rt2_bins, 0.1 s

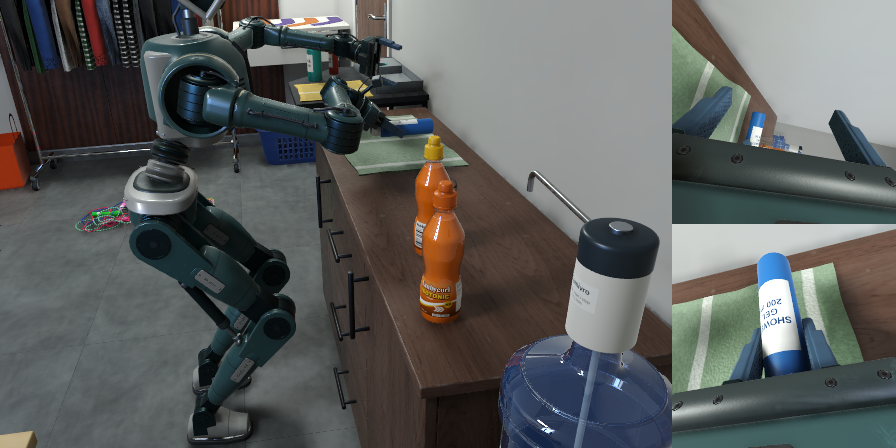R 541 2 884, 81 2 -58, 3 -100 0, 41. L 601 284 998, 66 -72 -21, 6 -23 97, 110. Base. Camera 166 -1510 1374, 11 89 -44, 99 -15 -4

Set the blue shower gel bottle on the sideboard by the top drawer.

0 128 128 128 128 128 128 169 128 128 128 128 128 128 0 128 129 128
